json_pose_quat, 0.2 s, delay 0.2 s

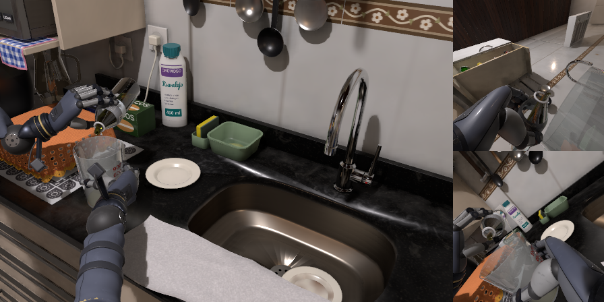R 345 359 85, -52 83 -21, 85 53 0, 93, tips 15 -7 124, 21 103 125, 4 100 126, -12 97 122, -28 97 106. L 367 451 207, 92 33 -21, -30 27 -91, 55, tips 18 -8 124, 22 -79 125, 3 -78 126, -12 -74 121, -27 -73 109. Camera 445 -491 635, 20 84 -51, 98 -21 3
{"right": {"position": [0.345, 0.359, 0.085], "rotation": [0.550, -0.375, -0.681, -0.305], "gripper": 0.093, "thumb": [0.015, -0.007, 0.124], "index": [0.021, 0.103, 0.125], "middle": [0.004, 0.100, 0.126], "ring": [-0.012, 0.097, 0.122], "little": [-0.028, 0.097, 0.106]}, "left": {"position": [0.367, 0.451, 0.207], "rotation": [0.571, -0.544, 0.556, -0.264], "gripper": 0.055, "thumb": [0.018, -0.008, 0.124], "index": [0.022, -0.079, 0.125], "middle": [0.003, -0.078, 0.126], "ring": [-0.012, -0.074, 0.121], "little": [-0.027, -0.073, 0.109]}}

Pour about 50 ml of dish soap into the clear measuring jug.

{"right": {"position": [0.345, 0.358, 0.084], "rotation": [0.551, -0.376, -0.680, -0.305], "gripper": 0.078, "thumb": [0.015, 0.011, 0.126], "index": [0.020, 0.096, 0.127], "middle": [0.004, 0.094, 0.126], "ring": [-0.011, 0.095, 0.122], "little": [-0.028, 0.098, 0.106]}, "left": {"position": [0.367, 0.449, 0.208], "rotation": [0.578, -0.538, 0.556, -0.260], "gripper": 0.041, "thumb": [0.018, -0.044, 0.117], "index": [0.021, -0.060, 0.122], "middle": [0.004, -0.067, 0.123], "ring": [-0.012, -0.071, 0.120]}}
